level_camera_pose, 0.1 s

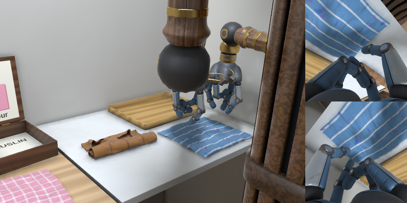R 275 419 1187, -4 100 3, -70 -6 71, 45, tips 0 -35 179, -26 0 113, 0 30 179, -21 0 182. L 129 418 1068, -3 100 3, 55 5 -83, 44, tips 0 34 178, -25 0 113, 0 -30 179, 16 0 149. Camera 516, 1 32 95, 100 -3 0
R569605547496600503430494571045t500500500i500500500m500500500r500500500 L532605517497600503555505417044t500500500i500500500m500500500r500500500

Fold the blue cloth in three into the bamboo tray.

R572605549496600504437494577045m500501500r514500493 L536605519497600504563505422040t500496498i499500501r504500496
